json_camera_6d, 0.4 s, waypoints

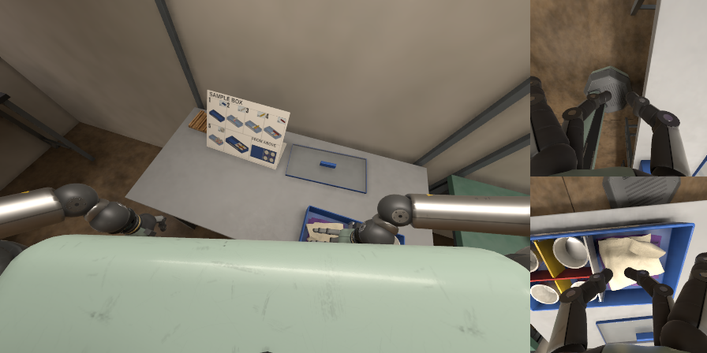R 277 257 654, -1 47 88, -94 -30 15, 16, tips 0 -18 145, 23 102 130, 0 16 147, -23 102 129. L -391 211 657, 0 47 88, 40 -81 43, 20, tips 0 20 145, 23 -102 129, 0 -18 147, -23 -103 129. Base. Camera 824, 0 -47 -88
{"right": {"position": [0.277, 0.257, 0.654], "rotation": [-0.335, 0.829, -0.447, -0.942, -0.297, 0.154], "gripper": 0.016, "thumb": [0.000, -0.018, 0.145], "index": [0.023, 0.102, 0.130], "middle": [0.000, 0.016, 0.147], "ring": [-0.023, 0.102, 0.129]}, "left": {"position": [-0.391, 0.211, 0.657], "rotation": [-0.917, -0.353, 0.187, 0.399, -0.811, 0.427], "gripper": 0.020, "thumb": [0.000, 0.020, 0.145], "index": [0.023, -0.102, 0.129], "middle": [0.000, -0.018, 0.147], "ring": [-0.023, -0.103, 0.129]}, "base": [0.000, 0.000, 0.000]}

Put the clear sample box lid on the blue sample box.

{"right": {"position": [0.278, 0.256, 0.653], "rotation": [-0.328, 0.826, -0.458, -0.945, -0.288, 0.157], "gripper": 0.020, "thumb": [0.000, -0.022, 0.147], "index": [0.023, 0.100, 0.131], "middle": [0.000, 0.020, 0.148], "ring": [-0.023, 0.101, 0.131]}, "left": {"position": [-0.391, 0.210, 0.657], "rotation": [-0.914, -0.355, 0.197, 0.406, -0.808, 0.427], "gripper": 0.021, "thumb": [0.000, 0.021, 0.145], "index": [0.023, -0.103, 0.130], "middle": [0.000, -0.018, 0.147], "ring": [-0.023, -0.102, 0.130]}, "base": [0.000, 0.000, 0.000]}
